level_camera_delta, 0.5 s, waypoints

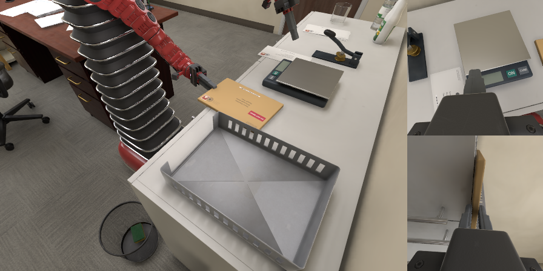R 26 478 658, 58 0 -81, 0 -100 0, 11. L 336 348 795, 40 81 -43, -73 0 -69, 0. Camera 1335, -2 75 66, 100 2 0

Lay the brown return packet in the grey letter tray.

R489499508500500500519 L500500500
